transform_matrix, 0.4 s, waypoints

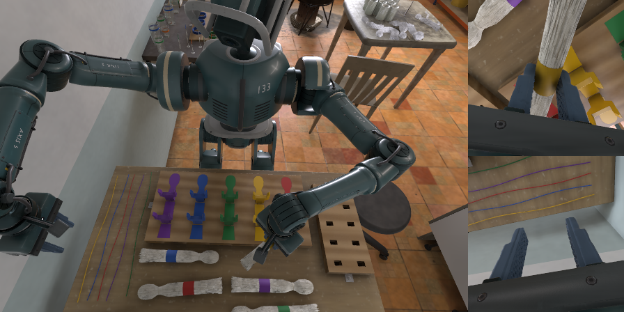R 515 -405 221, -1 0 -100, 100 1 -1, 46. L 482 96 119, 0 1 -100, -76 -64 0, 25. Base. Camera 650 -20 771, -56 0 -83, -3 100 2
right matrix: -0.005 1.000 -0.009 0.515 1.000 0.005 0.000 -0.405 0.000 -0.009 -1.000 0.221; gripper: 0.046
left matrix: 0.645 -0.764 0.001 0.482 -0.764 -0.645 0.006 0.096 -0.004 -0.005 -1.000 0.119; gripper: 0.025
base: 0.000 0.000 0.000

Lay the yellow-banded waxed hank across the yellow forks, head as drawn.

left matrix: 0.847 -0.532 -0.002 0.434 -0.532 -0.847 0.010 0.089 -0.007 -0.008 -1.000 0.136; gripper: 0.000
